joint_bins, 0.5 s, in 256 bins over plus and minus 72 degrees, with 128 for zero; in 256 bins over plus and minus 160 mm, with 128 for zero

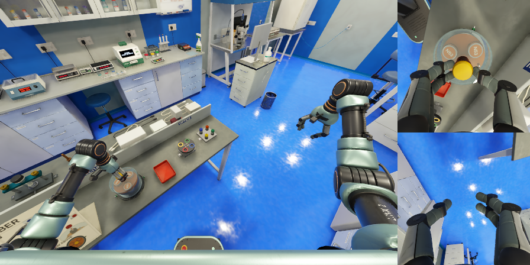R joints 44 39 72 32 -114 -41, 564 -527 333, 8 -2 -100, 88 46 6, 45, tips 0 -31 146, 12 30 147, -12 31 147. L joints 2 38 104 39 -103 -109, 423 405 158, 0 0 -100, 46 89 0, 30, tips 0 23 145, 12 -24 146, -12 -23 146. Torso joints 928. Base. Head 0 48. Camera 133 0 808, 67 0 -75, 0 -100 0

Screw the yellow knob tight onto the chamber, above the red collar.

128 128 128 128 128 128 91 128 128 128 128 128 128 128 128 128 128 127 128 127 127 34 32 128 128 128 128 128 128 128 128 128 128 128 128 128 128 128
